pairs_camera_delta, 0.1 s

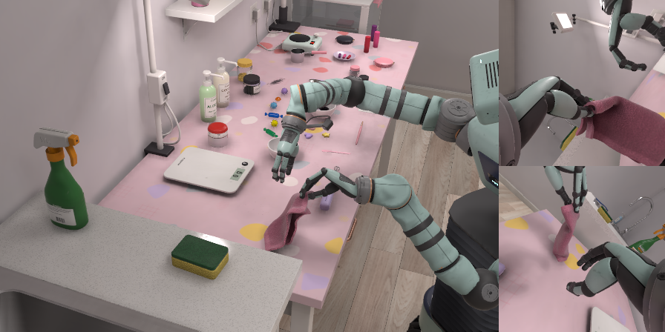R 89 22 1433, -9 90 42, -46 34 -82, 36, tips 13 15 104, 18 64 105, 3 64 105. L 127 64 1289, -85 48 20, 52 81 27, 0, tips 14 -29 107, 23 -41 105, 5 -40 106. Camera 917, 1 -83 -56

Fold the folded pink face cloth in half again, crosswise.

R: position x=+0 y=+0 z=+0 grip=+1 thumb thumb_x=+0 thumb_y=+0 thumb_z=+0 index index_x=+0 index_y=+0 index_z=+0 middle middle_x=+0 middle_y=+0 middle_z=+0 | L: position x=+17 y=+17 z=+2 rotation rx=+0.0 ry=+0.0 rz=-0.1 thumb thumb_x=+0 thumb_y=-26 thumb_z=-9 index index_x=-7 index_y=+12 index_z=-5 middle middle_x=-1 middle_y=+7 middle_z=-4
